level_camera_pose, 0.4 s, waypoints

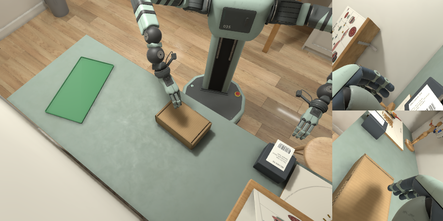R 5 873 553, 2 100 -3, 54 -4 -84, 81, tips 13 -15 101, 18 90 104, 3 93 103, -10 94 100. L 494 881 377, -39 77 -51, 47 64 60, 35, tips 13 -16 104, 18 -63 105, 4 -64 105, -11 -64 102. Base. Camera 1878, -2 88 48, 100 3 0
R501718388502600497554496416081t500500500i500500500m500500500r500500500 L623720344461577449547564560035t500500500i500500500m500500500r500500500 B500500500

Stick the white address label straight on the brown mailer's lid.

R502718388i500503499m500499500 L622736344451559436537581546036
